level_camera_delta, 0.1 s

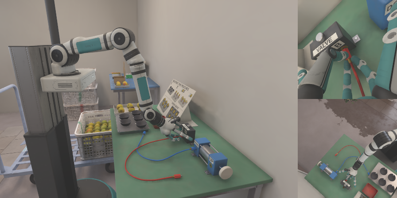R 188 531 935, 76 62 18, -61 78 -13, 12, tips 0 -9 143, 111 -36 131, 10 13 145, -10 13 145, -112 -36 130. Base. Camera 1401, 0 31 95, 100 0 0

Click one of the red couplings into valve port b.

R508497501500500500488t500511492i494502505m490488492r509488492l506502505
